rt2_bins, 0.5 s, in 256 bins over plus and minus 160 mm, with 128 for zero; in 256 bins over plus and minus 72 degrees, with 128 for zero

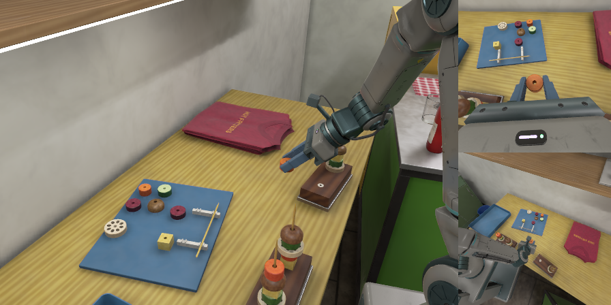R 346 -368 173, 71 -1 -71, -3 -100 -1, 33. Base. Camera 312 374 657, 20 -82 -53, -97 -23 0

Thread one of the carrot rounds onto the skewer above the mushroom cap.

0 62 67 153 128 128 112 201 128 128 128
